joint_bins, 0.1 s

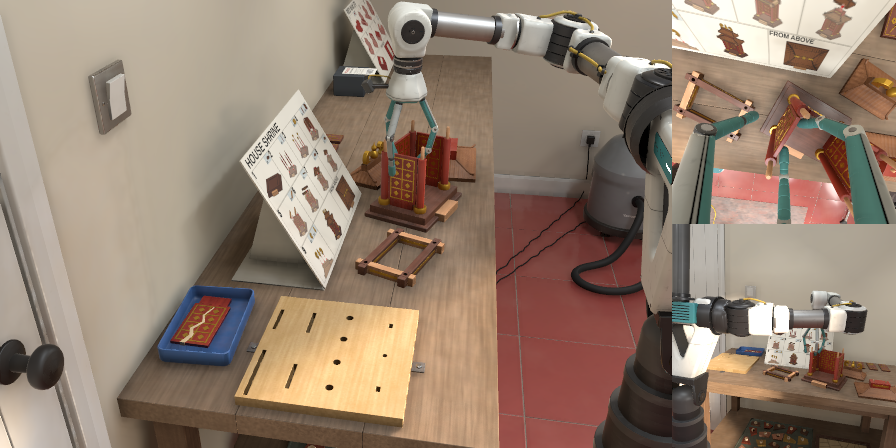R joints 102 78 -89 95 -89 98 -54, 491 -443 131, 1 -1 -100, -32 -95 1, 61, tips 0 -51 204, 26 15 199, -26 15 199. Torso joints 289. Base. Camera 334 907 724, 20 -85 -49, -98 -22 -2

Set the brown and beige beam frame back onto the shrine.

128 128 128 128 128 128 128 108 128 121 127 128 128 128 128 128 128 128 128 128 128
